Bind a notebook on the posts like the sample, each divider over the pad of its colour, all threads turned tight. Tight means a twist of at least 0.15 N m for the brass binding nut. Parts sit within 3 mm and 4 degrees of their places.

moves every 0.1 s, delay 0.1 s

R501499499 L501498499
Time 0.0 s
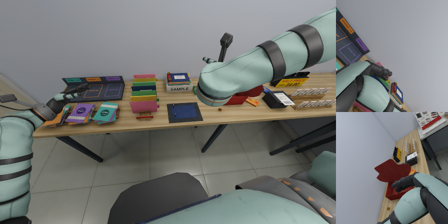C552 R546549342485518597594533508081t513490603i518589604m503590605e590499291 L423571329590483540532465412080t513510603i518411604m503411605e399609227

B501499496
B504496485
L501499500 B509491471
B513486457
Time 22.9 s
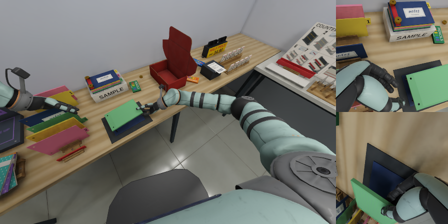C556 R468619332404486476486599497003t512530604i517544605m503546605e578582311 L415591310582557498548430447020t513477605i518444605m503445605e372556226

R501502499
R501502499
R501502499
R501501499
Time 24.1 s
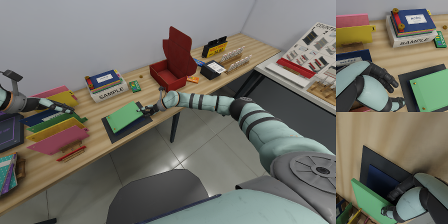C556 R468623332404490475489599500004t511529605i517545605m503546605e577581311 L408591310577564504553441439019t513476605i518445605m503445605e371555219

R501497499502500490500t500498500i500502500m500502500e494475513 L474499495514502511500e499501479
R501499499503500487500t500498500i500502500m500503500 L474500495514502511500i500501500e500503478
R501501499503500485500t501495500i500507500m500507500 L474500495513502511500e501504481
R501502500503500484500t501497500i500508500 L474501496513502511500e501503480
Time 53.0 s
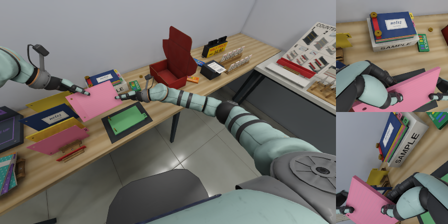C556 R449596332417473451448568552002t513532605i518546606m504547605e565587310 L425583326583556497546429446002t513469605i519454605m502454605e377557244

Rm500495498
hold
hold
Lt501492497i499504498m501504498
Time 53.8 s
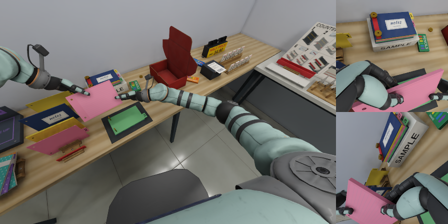C556 R449596332417473451448568552002t512531605i520544606m504547605e565587310 L425583326583556497546429446006t512471605i518453605m502453605e377557244

L491491499t501502499i500496500m500497499
L485489498t501506500i500493501m500492500
R502498499499500500500 L482490494
R506501500496501497500 L486500486500499500500t500504500m501495501
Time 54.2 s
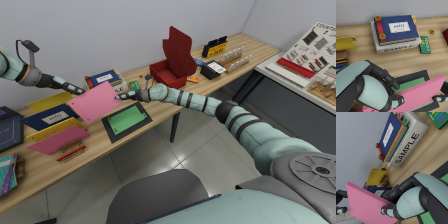C556 R449596332417473451448568551002t512531605i520544606m504547605e565587309 L419580325583556497546429446016t513476605i518447605m502446605e375554241

R511506500493501495500 L493512478t500501500i499498500
R517510500490501492500t504519493 L496517474
R522512501487501490500 L497517475500499500500
R524514502486501489500 L498514479
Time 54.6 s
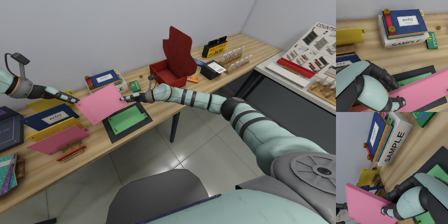C556 R457602333412477458460583539002t512531605i520544606m504547605e571582312 L416588314583556499547429447019t513477605i517445606m503444605e372555230

R523515502486501489500 L499511485
R522514501486501489500 L500505492
R523514501485501489500
R523514502486501489500
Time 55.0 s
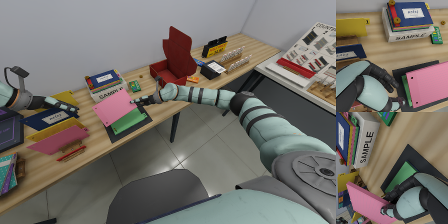C556 R466609334408484464476595519002t512530605i520544606m504547605e577577313 L415590311583556498547429447019t513477605i517445605m503444605e371555226

R522513502487501489500
R518511501489500491500
R513507501491500494500
R507503500495500497500e499495502
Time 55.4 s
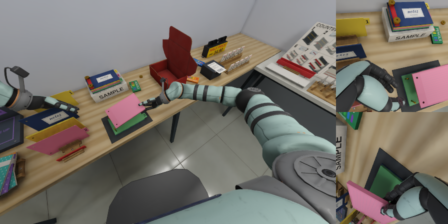C556 R473614335406490467488599505002t512530605i520544606m504547605e580573314 L415590311583556498547429447019t513477605i517445605m503444605e371555226

R503500499499500499500t505520493
R501498499
hold
hold
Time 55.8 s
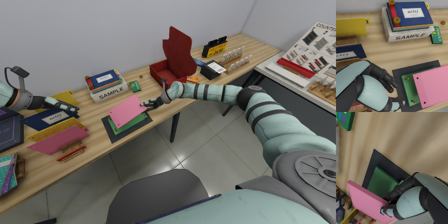C556 R473615335406491467489599504002t513530606i520544606m504546605e580572314 L415590311583556498547429447019t513477605i517445605m503444605e371555226

hold
R501500499497501499500
R501501499493501498500
R501501499492501498500
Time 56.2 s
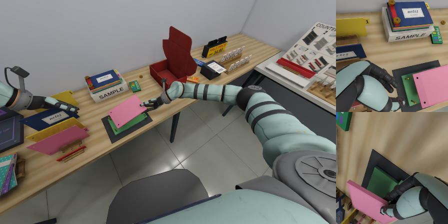C556 R473615335406491468491600499002t513530606i520544606m504546605e579572315 L415590311583556498547429447019t513477605i517445605m503444605e371555226

R500501498492502498500
R497502496494501498500
R493502493496500499500
R490502491
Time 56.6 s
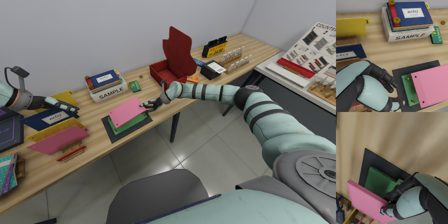C556 R471617334405491470494599489002t513530606i520544606m504546605e577573315 L415590311583556498547429447019t513477605i517445605m503444605e371555226

R489501491499501500500
R493499493
R499498497500500500500t505520492
hold
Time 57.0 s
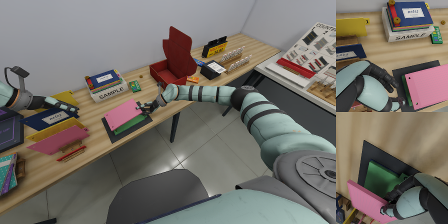C556 R468617332405491471494599489002t513530605i520544606m504546605e575573315 L415590311583556498547429447019t513477605i517445605m503444605e371555226

R501499499
L501499499
R501500499
R502502499501500501500
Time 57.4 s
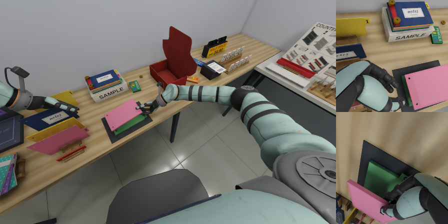C556 R468618332405491471494599489002t513530605i520544606m504546605e575573315 L415590311583556498547429447019t513477605i517445605m503444605e371555226

R502503499
R501502499
R501502499
R501502499
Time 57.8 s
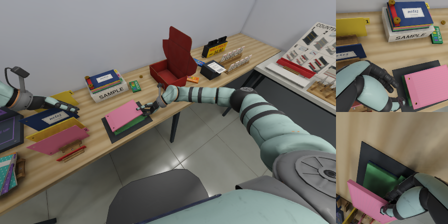C556 R468620332405491471493599490002t513530605i520544606m504546605e575575315 L415590311583556498547429447019t513477605i517445605m503444605e371555226

hold
R501499499
hold
hold
Rt506521492 L497498495503500503500
